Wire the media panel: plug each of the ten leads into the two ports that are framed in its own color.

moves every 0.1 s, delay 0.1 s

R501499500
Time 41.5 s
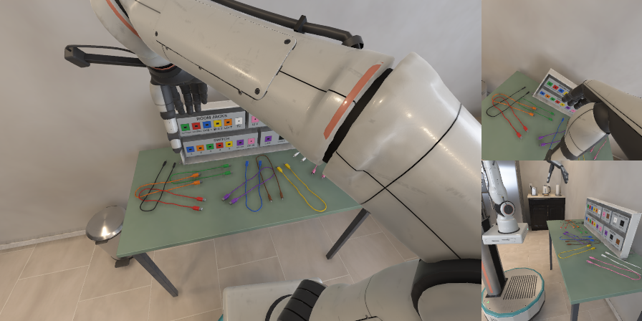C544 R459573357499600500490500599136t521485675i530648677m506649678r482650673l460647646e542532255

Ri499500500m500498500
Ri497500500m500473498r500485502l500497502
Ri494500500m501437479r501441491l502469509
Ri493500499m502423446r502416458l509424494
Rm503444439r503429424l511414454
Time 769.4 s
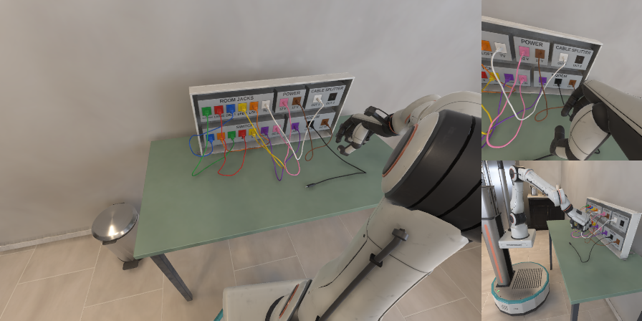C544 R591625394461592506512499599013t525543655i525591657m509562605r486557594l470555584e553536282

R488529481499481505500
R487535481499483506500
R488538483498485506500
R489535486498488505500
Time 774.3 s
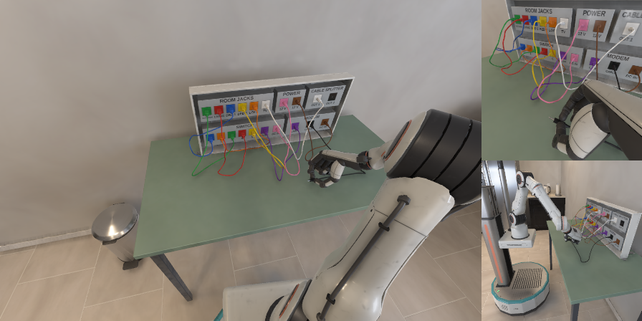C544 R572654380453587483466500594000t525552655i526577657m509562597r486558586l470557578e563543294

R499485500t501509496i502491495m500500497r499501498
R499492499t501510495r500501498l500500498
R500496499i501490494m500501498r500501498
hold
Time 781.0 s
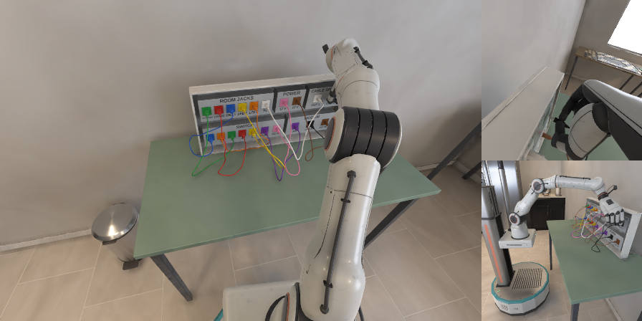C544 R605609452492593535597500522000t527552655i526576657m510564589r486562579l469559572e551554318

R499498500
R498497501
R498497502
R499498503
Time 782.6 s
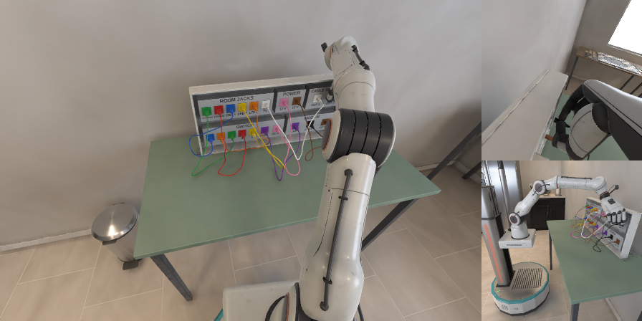C544 R604608455492594534597500522000t525553655i526577658m510564589r486562579l469559572e551557321

R501495505
R501497504
R500498504
R498498504
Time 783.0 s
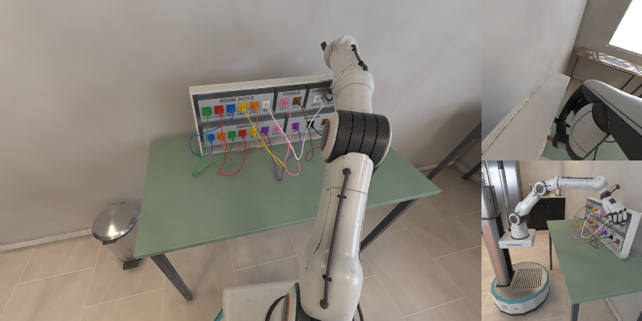C544 R604608457492594534597500523000t524553655i526577658m510564589r486562579l469559572e552559323

R497497504
R497496505
R499495505
R500496505t505527484
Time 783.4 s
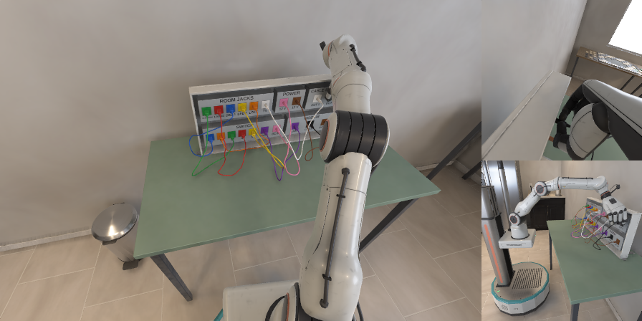C544 R603608458492594534597500523000t523553655i526577658m510564589r486562579l469559572e552560324

hold
R500498503
hold
hold
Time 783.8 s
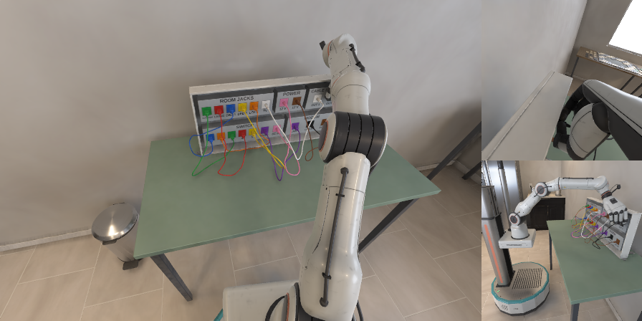C544 R604607458492594534597500523000t523553655i526577658m510564589r486562579l469559572e552560324

R500498500
R500499498t504521488i505479486
R500499497t501507497i501492496
Rt500499500i500501500
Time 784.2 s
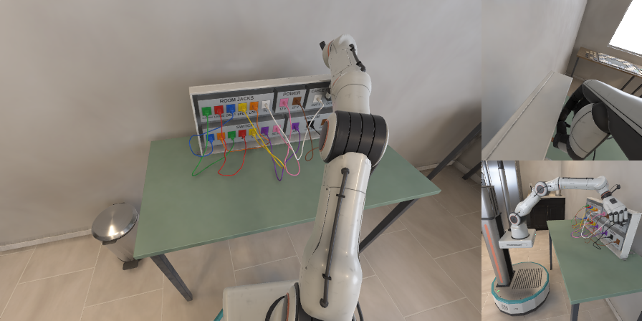C544 R603607458492593535597500523000t524553655i526577658m510564589r486562579l469559572e551559323

Rt500498500
Rt499498500i500502500
Rt499497500i499502500
Rt500494500i499507500m500499503r500499502l500499502
Rt501492500i499511499m500499508l501496504
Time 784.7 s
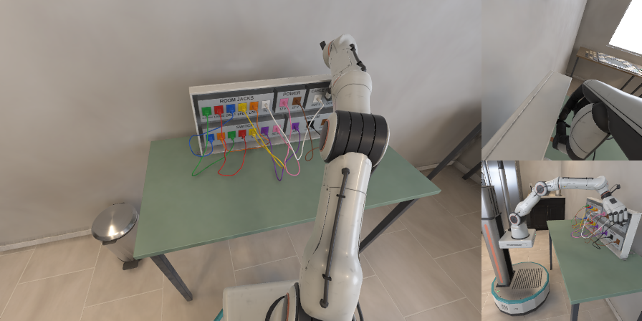C544 R604608457492593535597500522001t523550655i526580658m510564589r486562579l469559572e551559323

Rt501495500i499508499m500497510r500497508l500499506
Rt501500500i500503499m499498510r500498505l502497506
R500497498t500501499i500500499m499500508r500498509l501499507
R502491492t500499499i500502499r500499507l501499506
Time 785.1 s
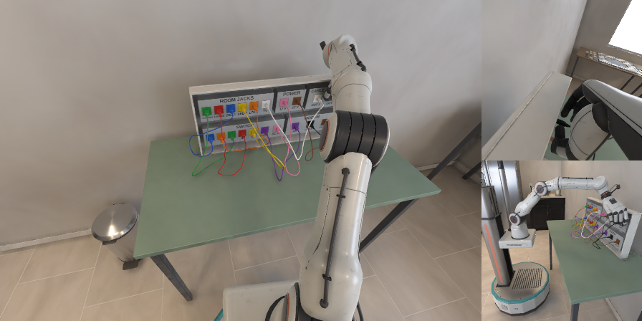C544 R604607457492593535597500522009t524545655i525588657m509561601r486559586l469556579e551559323

R503484484t500498500m500501503r500499506
R506480472500499500500m500500502l501500502
R508480462499497500500l501500501
R509483459499491501500r500500501
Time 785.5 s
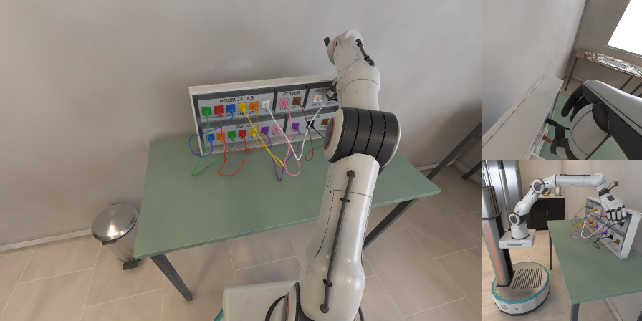C544 R605602451492593535597500523011t524543655i525591656m509562605r486557593l470555584e551553316

R507486461498485503500l500500501
R507488464497482503500
R506488466497482503500
R505489468497482503500
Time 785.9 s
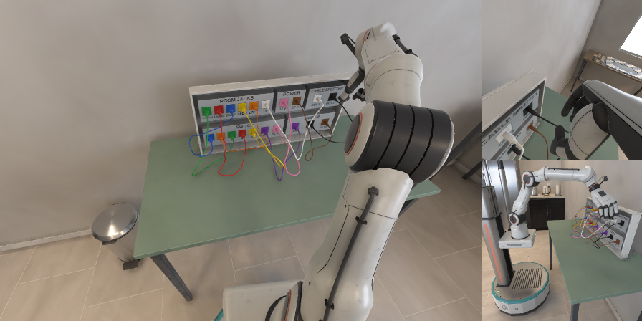C544 R609596433482594529590503544012t524543655i525591656m509561605r486557594l470555585e552542298

R504491470498482503500
R503493472499481502500
R502496474499481502500
R501497477500482502500
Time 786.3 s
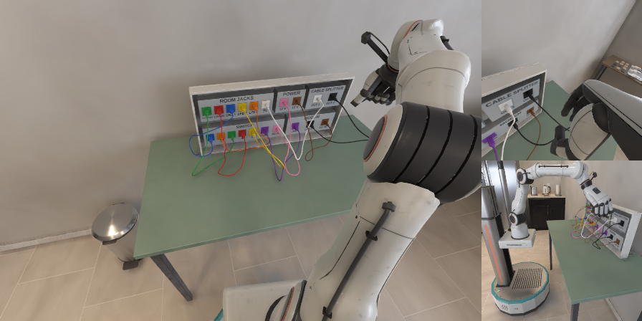C544 R610592420473594520574507567012t524543655i525591656m509561605r486557594l470555585e554539291

R500500478501482502500
R499501480501482502500
R498501481501482502500
R498502481501482502500
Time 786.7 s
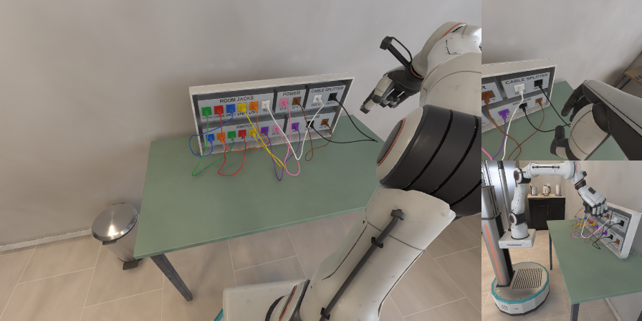C544 R610592410466593513553507585012t524543655i525591656m509561605r486557594l470555585e556539288

R498503481501482502500
R498503481501481502500
R498502482501482502500
R499502483501483502500
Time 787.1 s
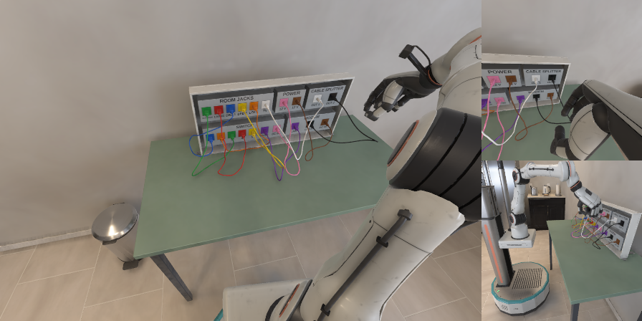C544 R609594402462592505527506596012t524543655i525591656m509561605r486557594l470555585e560540288

R499502484500484502500
R498502487500486502500
R498502489499489502500
R498501491499491502500
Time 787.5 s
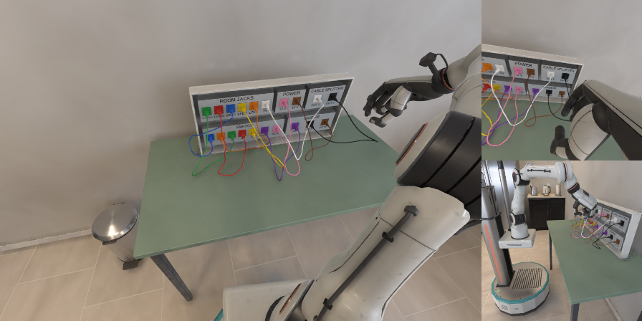C544 R608595395460592498506504600012t524543655i525591656m509561605r486557594l470555585e564542290

R499501492500493502500
R499500495500496501500
hold
hold
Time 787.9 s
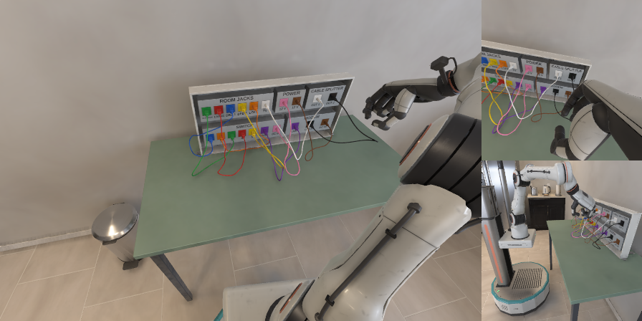C544 R608595393459591495497504600012t524543655i525591656m509561605r486557594l470555585e566543291

hold
hold
hold
hold
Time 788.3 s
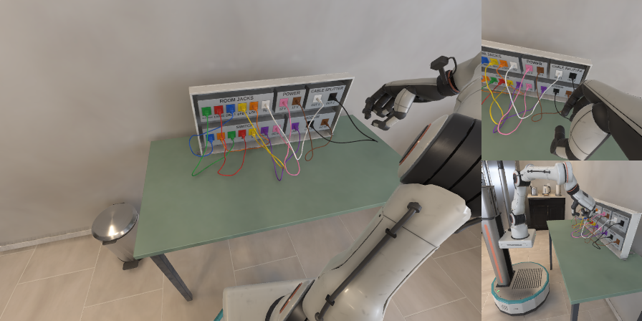C544 R608595393459591494497505600012t524543655i525591656m509561605r486557594l470555585e566543291

hold
hold
hold
hold
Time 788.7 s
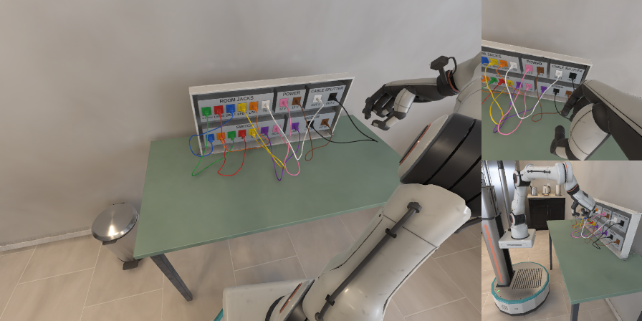C544 R608595393459591494497505600012t524543655i525591656m509561605r486557594l470555585e566543291

done
